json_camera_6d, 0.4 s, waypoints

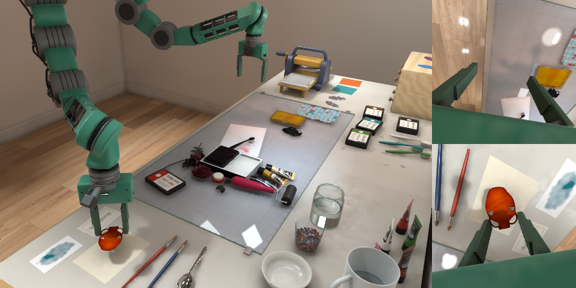R -241 203 836, 0 92 38, -99 4 -11, 52. L 146 -283 1502, -1 88 48, 81 29 -51, 104. Base. Camera 624, 2 -87 -49
{"right": {"position": [-0.241, 0.203, 0.836], "rotation": [0.116, 0.379, -0.918, -0.993, 0.043, -0.107], "gripper": 0.052}, "left": {"position": [0.146, -0.283, 1.502], "rotation": [0.585, -0.382, 0.715, 0.811, 0.292, -0.508], "gripper": 0.104}, "base": [0.000, 0.000, 0.000]}

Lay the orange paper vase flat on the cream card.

{"right": {"position": [-0.237, 0.225, 0.843], "rotation": [0.125, 0.379, -0.917, -0.992, 0.038, -0.120], "gripper": 0.052}, "left": {"position": [0.146, -0.283, 1.502], "rotation": [0.585, -0.382, 0.715, 0.811, 0.292, -0.508], "gripper": 0.104}, "base": [0.000, 0.000, 0.000]}
